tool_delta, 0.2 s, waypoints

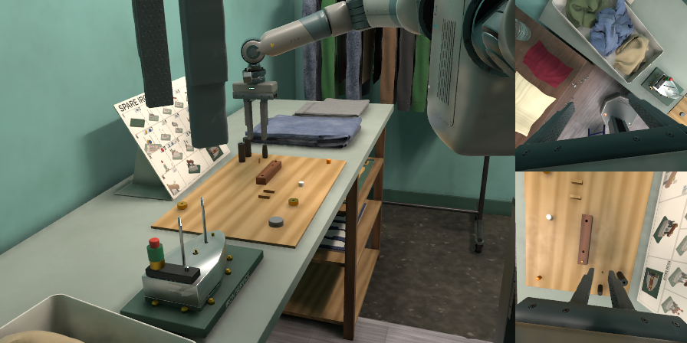R -21 456 1523, 0 100 -1, -93 1 36, 34. L -66 95 401, 0 100 0, -41 0 91, 128. Base. Camera 565, -2 35 94, 100 4 0

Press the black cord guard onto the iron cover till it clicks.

R420510519499499500499 L500500500500500501500 B500499500
